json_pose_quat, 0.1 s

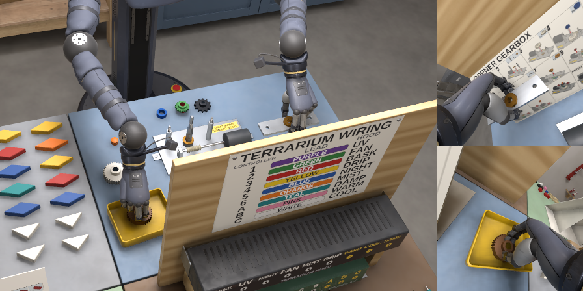R 779 -334 37, 0 0 -100, 96 -27 0, 21, tips 15 27 124, 24 62 125, 7 63 125, -10 42 56, -22 42 51. L 768 102 222, 2 0 -100, -100 7 -2, 39, tips 16 -19 124, 24 -72 126, 7 -73 125, -10 -43 56, -22 -42 51. Camera 1674 -745 1571, -52 36 -78, 43 89 13
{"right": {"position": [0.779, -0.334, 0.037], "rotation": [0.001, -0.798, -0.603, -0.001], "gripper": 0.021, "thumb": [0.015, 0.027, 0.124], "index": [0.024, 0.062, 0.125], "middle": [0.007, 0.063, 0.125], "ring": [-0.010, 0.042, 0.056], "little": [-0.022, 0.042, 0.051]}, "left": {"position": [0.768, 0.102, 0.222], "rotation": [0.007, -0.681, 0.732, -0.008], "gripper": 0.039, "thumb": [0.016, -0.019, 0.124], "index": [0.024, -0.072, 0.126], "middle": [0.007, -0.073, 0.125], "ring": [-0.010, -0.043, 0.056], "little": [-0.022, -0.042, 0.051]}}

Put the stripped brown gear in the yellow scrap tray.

{"right": {"position": [0.779, -0.334, 0.036], "rotation": [0.000, -0.798, -0.603, -0.001], "gripper": 0.025, "thumb": [0.015, 0.024, 0.124], "index": [0.024, 0.065, 0.125], "middle": [0.007, 0.066, 0.125], "ring": [-0.011, 0.042, 0.056]}, "left": {"position": [0.768, 0.102, 0.223], "gripper": 0.024, "thumb": [0.017, -0.039, 0.120], "index": [0.023, -0.062, 0.123], "middle": [0.006, -0.063, 0.122]}}
